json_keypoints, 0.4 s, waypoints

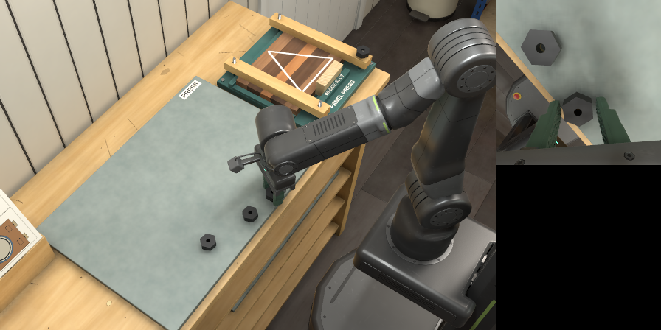R 365 205 34, 0 0 -100, 86 -51 0, 40. Base. Camera -26 854 1175, 34 -48 -81, -82 -58 0
{"arm": {"points": [365.6, 205.4, 153.8, 339.9, 220.4, 33.8, 391.1, 190.2, 33.8]}, "base": [0.0, 0.0, 0.000]}

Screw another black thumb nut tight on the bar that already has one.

{"arm": {"points": [366.2, 206.5, 166.3, 347.1, 217.7, 46.3, 385.2, 195.3, 46.3]}}
